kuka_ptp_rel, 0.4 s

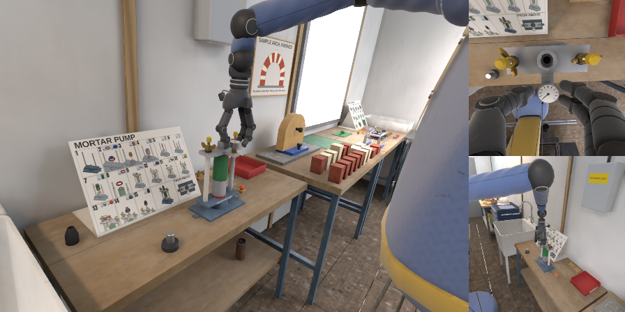R joints 111 43 -125 114 -67 6 -107, 693 -274 281, -1 -1 -100, -11 -99 1, 45, tips 0 -34 177, 15 33 178, -15 33 178. Torso joints 810. Base. Camera 149 402 528, 59 -74 -33, -76 -65 9

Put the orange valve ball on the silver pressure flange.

PTP_REL {A1 1.29, A2 0.31, A3 0.67, A4 0.54, A5 -1.14, A6 1.17, A7 0.23}
GRIP(44.9)
